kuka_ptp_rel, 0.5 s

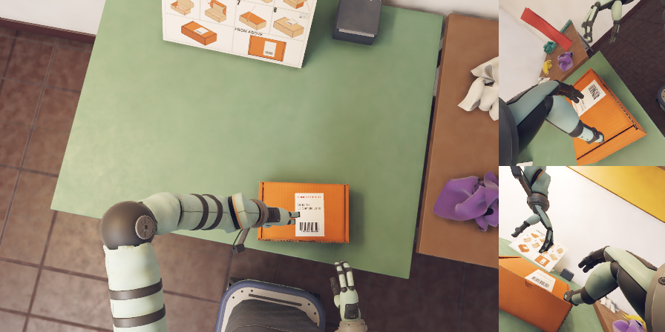R joints 37 47 -104 128 -31 -108 153, 316 -93 931, 72 33 -61, 65 0 76, 50, tips 13 8 104, 18 71 105, 3 71 105. L joints 103 44 -130 107 16 0 78, 415 74 931, 0 0 -100, -26 97 0, 70, tips 13 2 105, 18 -80 106, 3 -80 105. Torso joints 329. Base. Camera 319 121 2160, 18 4 -98, 18 -98 0

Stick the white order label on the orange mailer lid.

R: PTP_REL {A1 0.06, A2 0.12, A3 0.01, A4 0.03, A5 0.01, A6 0.08, A7 0.07}
R: GRIP(49.6)
L: PTP_REL {A1 1.98, A2 7.49, A3 -3.78, A4 2.19, A5 -3.19, A6 5.42, A7 -4.01}
L: GRIP(70.1)
